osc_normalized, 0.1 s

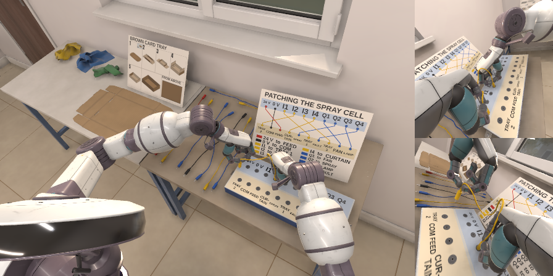R 727 -102 73, 3 11 -99, 71 70 10, 0, tips 24 45 134, 28 66 136, 9 55 79. L 676 29 151, -15 -12 -98, -71 71 2, 0, tips 25 -46 134, 28 -65 136, 9 -56 79. Base. Camera 165 -299 1084, 46 43 -78, 54 -83 -14

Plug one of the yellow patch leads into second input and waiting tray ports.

[0.000, 0.000, 0.003, 0.000, 0.000, 0.000, 0.80, -0.003, -0.090, 0.057, -0.016, 0.100, 0.054, 0.000, 0.000, 0.019, 0.000, 0.000, 0.000, 0.000, 0.000, 0.000, 1.00, 0.000, 0.000, 0.000, 0.000, 0.000, 0.000, 0.000, 0.000, 0.000, 0.000, 0.000, 0.000]
